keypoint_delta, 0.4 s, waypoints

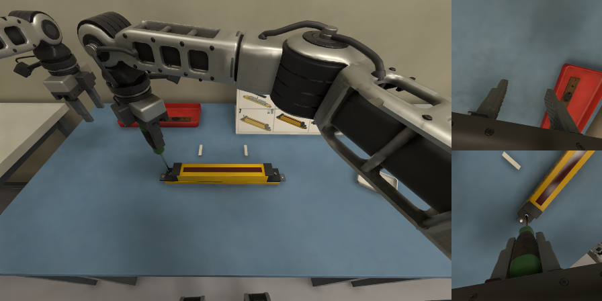R -171 294 294, 0 100 0, 78 0 -62, 29. L -399 314 436, 0 100 1, 0 -1 100, 57. Base. Head -2 49. Camera 465, 0 75 66, 100 0 0

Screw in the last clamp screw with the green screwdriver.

R499502502541500508462500491 L500500500 B500500500
